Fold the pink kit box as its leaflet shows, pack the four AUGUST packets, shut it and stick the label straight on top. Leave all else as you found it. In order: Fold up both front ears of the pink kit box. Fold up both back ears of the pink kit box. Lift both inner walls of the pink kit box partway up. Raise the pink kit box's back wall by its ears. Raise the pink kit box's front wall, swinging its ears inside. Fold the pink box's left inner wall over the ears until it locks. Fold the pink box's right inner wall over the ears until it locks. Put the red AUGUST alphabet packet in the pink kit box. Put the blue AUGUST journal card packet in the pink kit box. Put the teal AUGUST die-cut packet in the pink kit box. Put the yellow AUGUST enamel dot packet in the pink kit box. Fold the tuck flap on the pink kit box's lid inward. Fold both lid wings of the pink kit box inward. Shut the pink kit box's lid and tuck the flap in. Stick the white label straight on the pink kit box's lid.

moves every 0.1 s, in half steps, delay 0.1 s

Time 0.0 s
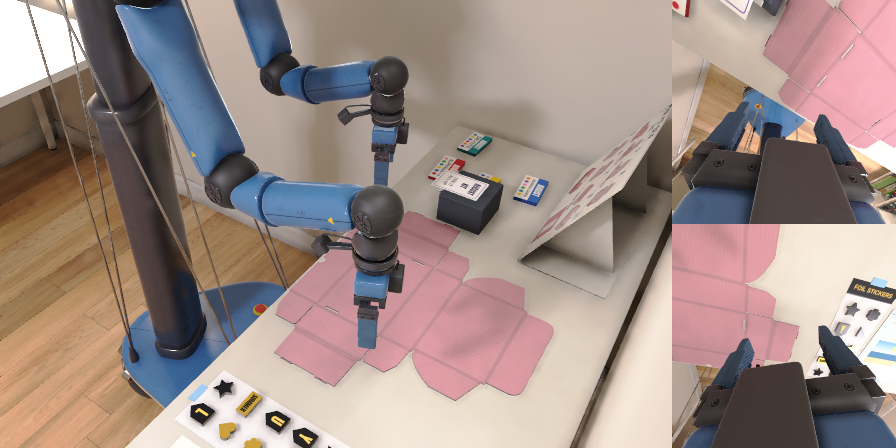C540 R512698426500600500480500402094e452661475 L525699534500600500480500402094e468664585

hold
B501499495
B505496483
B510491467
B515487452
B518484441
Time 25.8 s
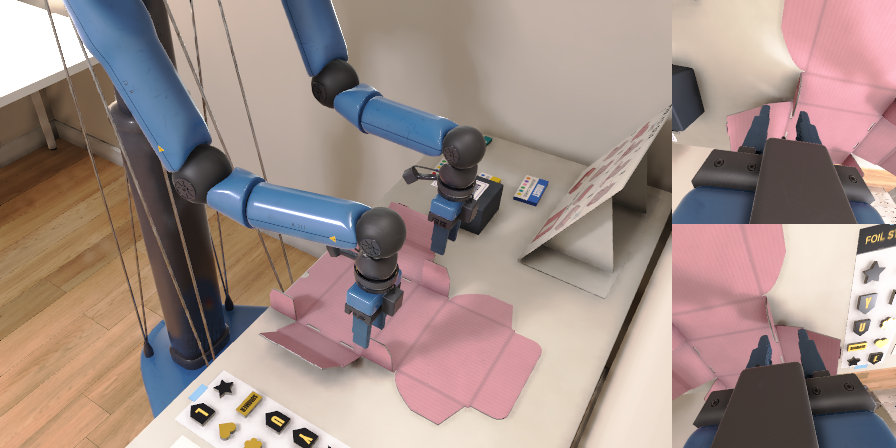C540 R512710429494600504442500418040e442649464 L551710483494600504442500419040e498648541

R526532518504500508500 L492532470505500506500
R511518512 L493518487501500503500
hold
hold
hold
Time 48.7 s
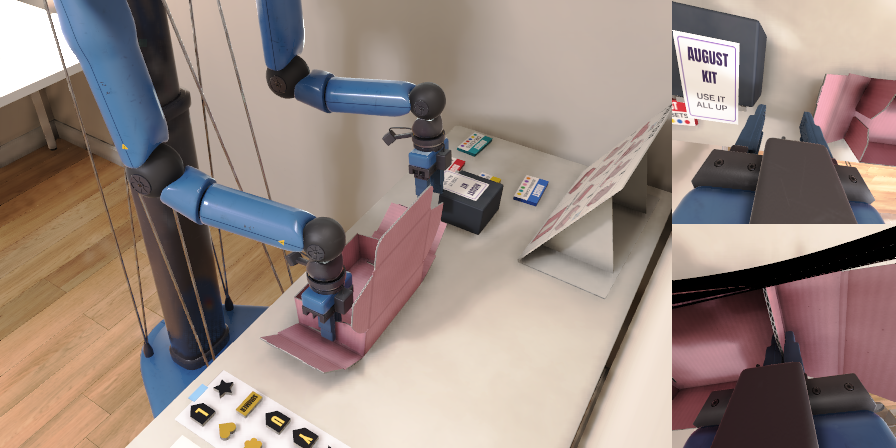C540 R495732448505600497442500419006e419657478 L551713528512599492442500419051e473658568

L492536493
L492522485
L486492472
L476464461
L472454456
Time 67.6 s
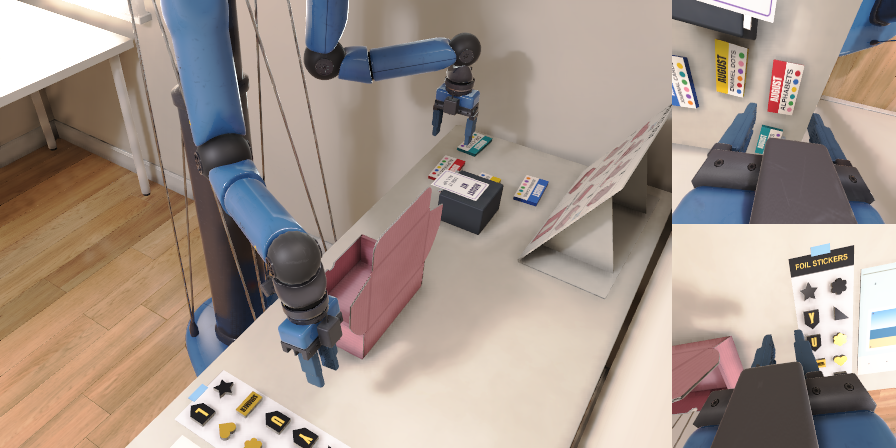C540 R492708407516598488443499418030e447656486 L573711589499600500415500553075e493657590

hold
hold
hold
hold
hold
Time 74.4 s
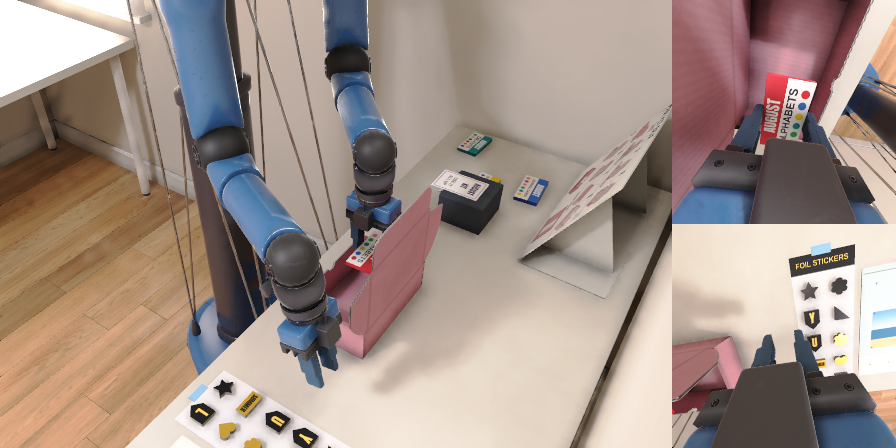C540 R491709407517598488443500418030e448652486 L515710479503600498418503557057e505649561

L473500458
L488500479
hold
L499498502
hold
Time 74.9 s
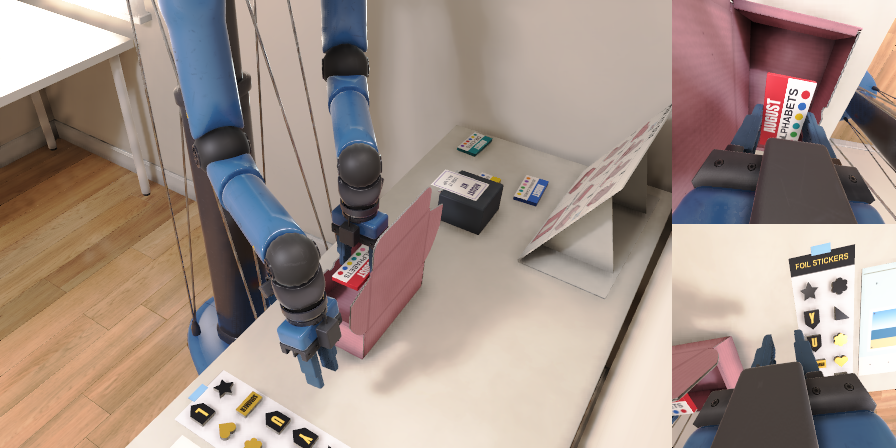C540 R491709407517598488443500418030e448652486 L509710471503600498418504557057e504645552

hold
hold
L500520500
L500544500
L501568498
L501582498
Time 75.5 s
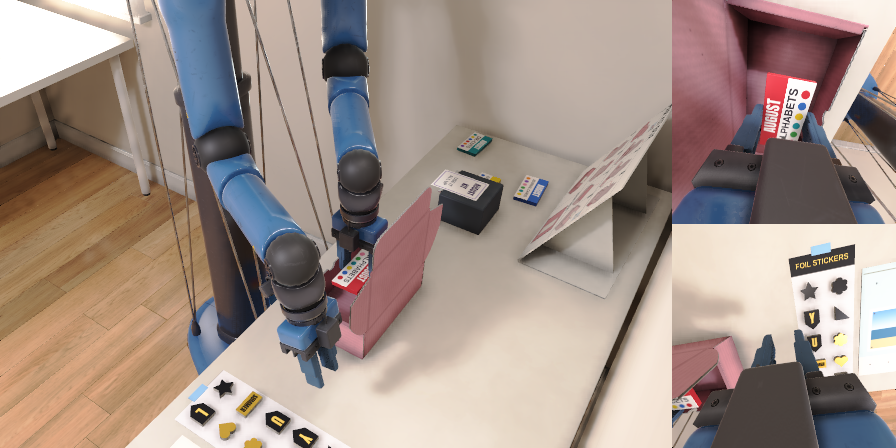C540 R491709407517598488443500418030e448652486 L509715471503600498418503557057e504645551

L500576500
L500558500
L500538500
L500520500500500500514
L499508502
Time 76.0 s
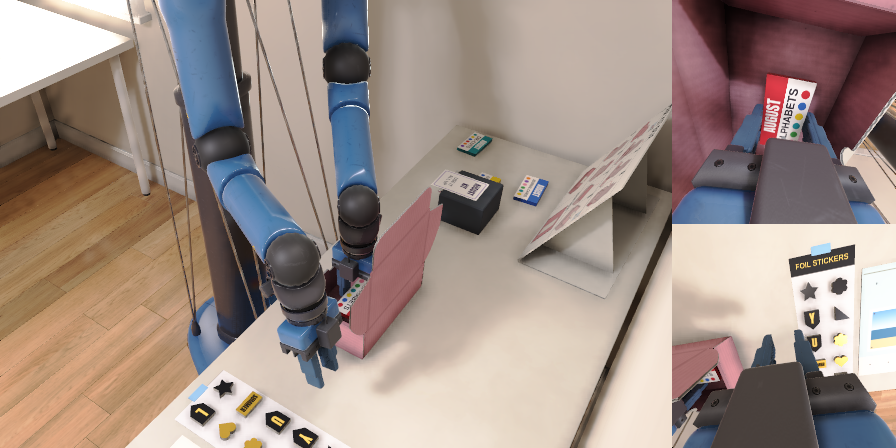C540 R491709407517598488443500418030e448652486 L509732471503600498418503557057e504642545

hold
hold
hold
hold
hold
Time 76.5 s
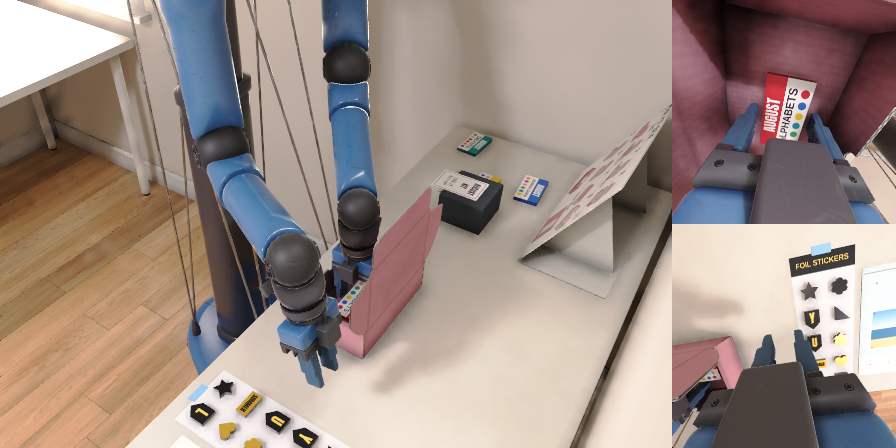C540 R491709407517598488443500418030e448652486 L509734471503600498418503557071e504641544

hold
L500482500
L500460500
L500434500
L501418504500500500504
L510418516
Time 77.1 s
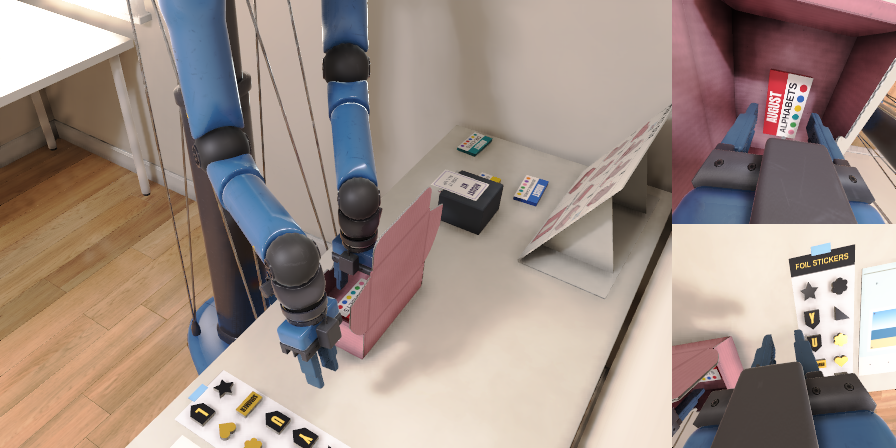C540 R491709407517598488443500418030e448652486 L509725471503600498418503557071e504643548

L521432532
L537456556
L550478574
L557492585502498501500
L558496589
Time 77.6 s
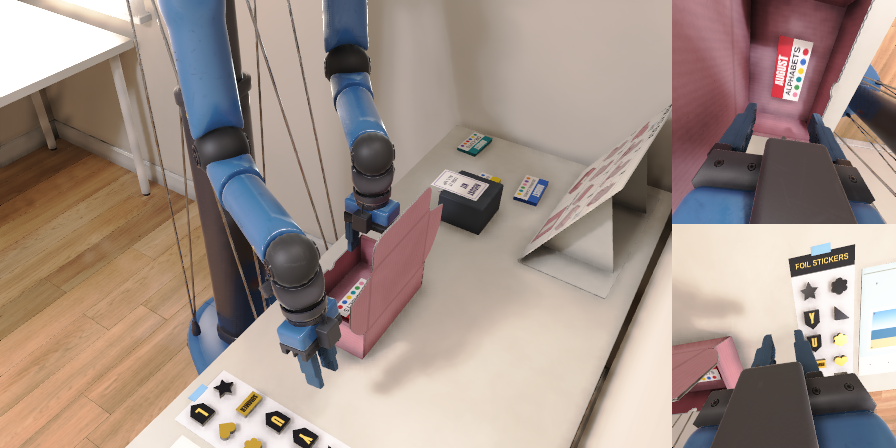C540 R491709407517598488443500418030e448652486 L517710482503600498418503557075e505649563

L560496590
L560496588
L567498582502498501500
L573498573
L583496564
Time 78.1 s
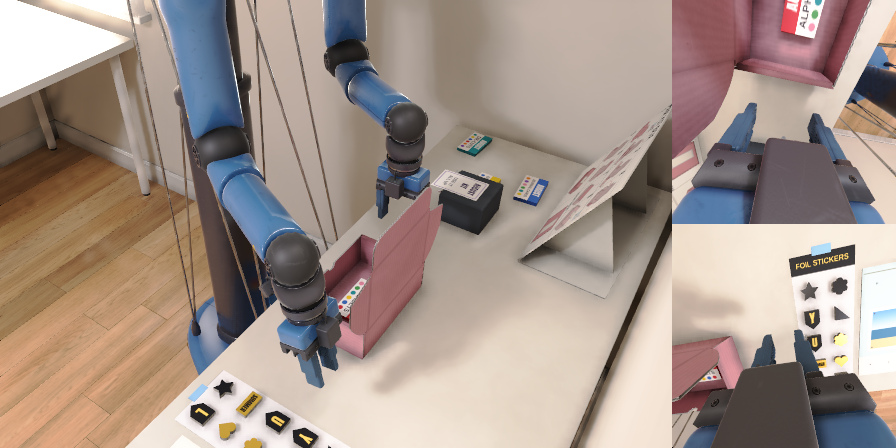C540 R491708407517598488443500418030e448652486 L534708505502600498417502556075e505653581

L590496555
L593496552500498500500
L595496553
L595496553503498499500
L595496553
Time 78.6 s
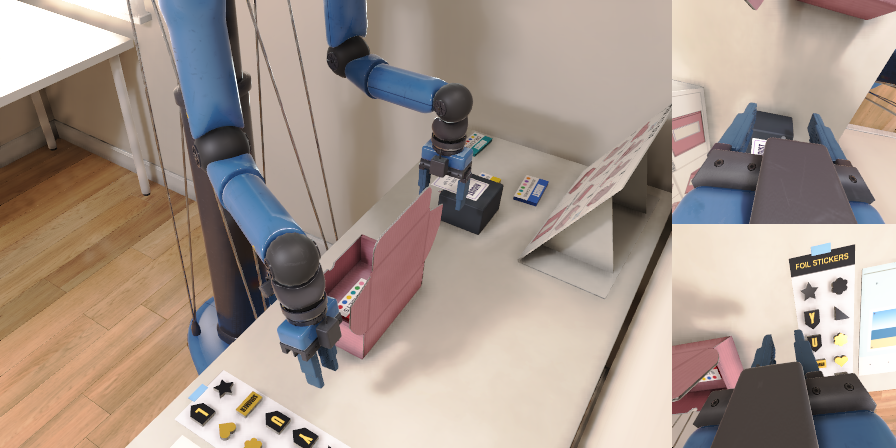C540 R491709407517598488443500418030e448652486 L558707521501600498417502555075e507653584

L595496551
L595496551
L595496551500498500500
L595496553
L595498553
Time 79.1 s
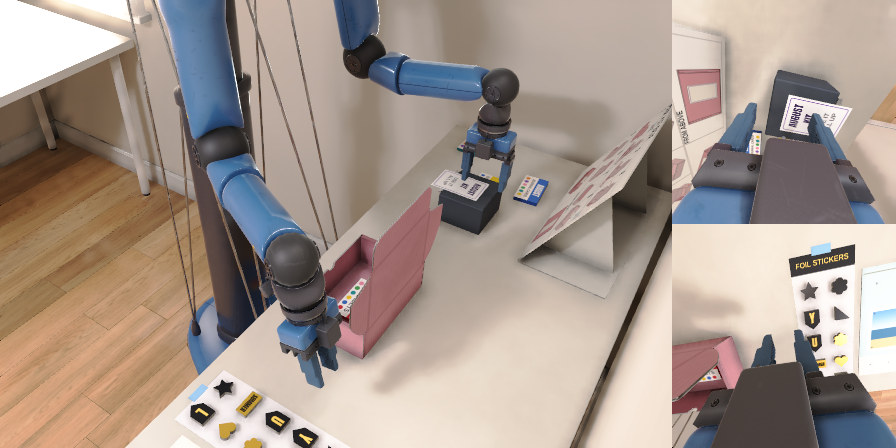C540 R491709407517598488443500418030e448652486 L584706535501600499416501554075e517652580

L589502551503498499500
L577520547
L563542545
L549558545
L543562545500498500500
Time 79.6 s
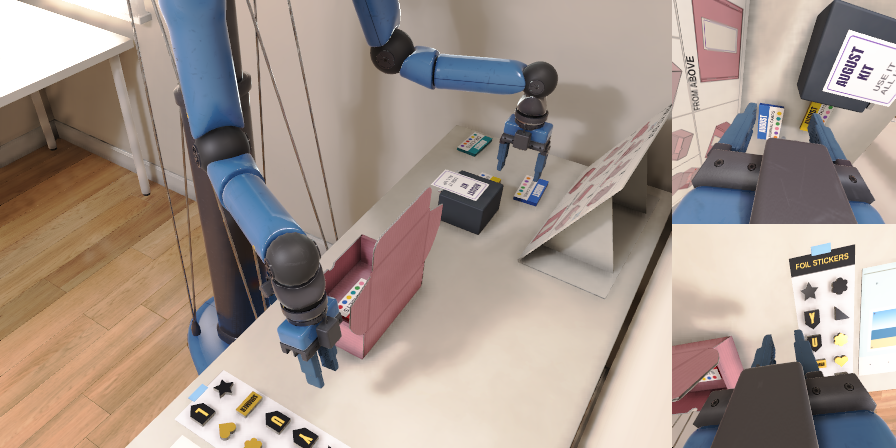C540 R491709407517598488443500418030e448652486 L606711549500600499415501553075e532648579

L548548548
L555528553
L549512545
L534502532
L516498516502500501500
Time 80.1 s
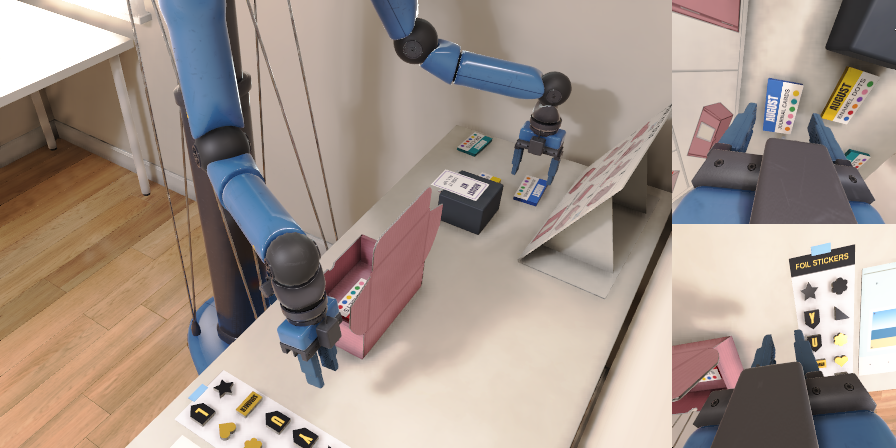C540 R491709407517598488443500418030e448652486 L619722562500600499415500553075e544643580

hold
hold
hold
hold
L501510503500498500500
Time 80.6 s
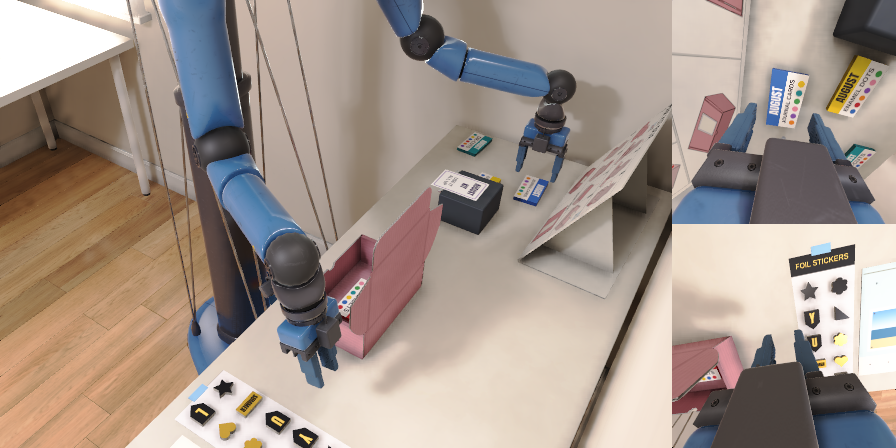C540 R491709407517598488443500418030e448652486 L621722563500600500415500553075e547641580

L499522504500498500495
L498534506500498500500
L498540506
L499538504
L499532502501498498500
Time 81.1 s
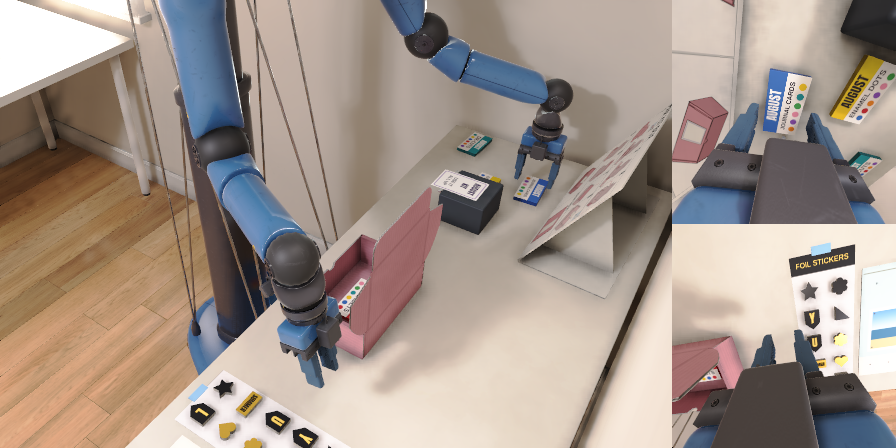C540 R491709407517598488443500418030e448652486 L621729564499600500414499552070e549640580

L499524502
L498516499
L500506500
hold
hold
